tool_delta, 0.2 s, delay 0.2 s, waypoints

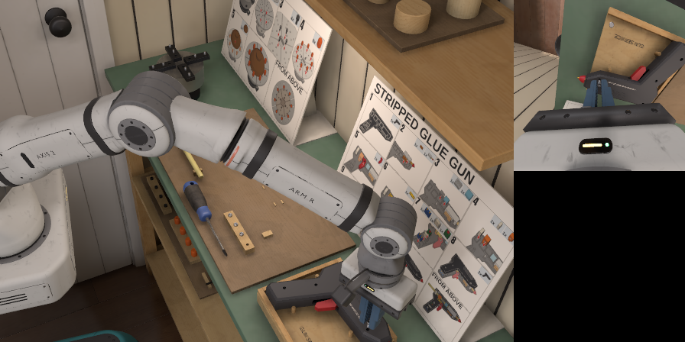R 187 938 625, 0 100 -1, -74 0 67, 7. Base. Camera 1035, 0 69 72, 100 0 0

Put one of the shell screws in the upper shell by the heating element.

R499500512499499500493 B500500500
